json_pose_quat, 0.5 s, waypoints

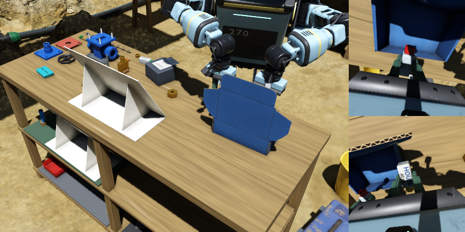R 573 -66 141, 1 4 -100, -35 -94 -4, 27. L 565 116 122, -3 -4 -100, -37 -93 5, 27. Base. Camera 1696 49 924, -75 -20 -63, -26 96 1
{"right": {"position": [0.573, -0.066, 0.141], "rotation": [0.019, -0.984, 0.179, -0.001], "gripper": 0.027}, "left": {"position": [0.565, 0.116, 0.122], "rotation": [0.023, 0.982, -0.188, -0.009], "gripper": 0.027}, "base": [0.000, 0.000, 0.000]}

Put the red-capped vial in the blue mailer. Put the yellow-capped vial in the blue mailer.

{"right": {"position": [0.572, -0.068, 0.141], "rotation": [0.021, -0.984, 0.179, -0.002], "gripper": 0.024}, "left": {"position": [0.564, 0.113, 0.123], "rotation": [0.021, 0.982, -0.187, -0.009], "gripper": 0.024}, "base": [0.001, 0.009, 0.027]}
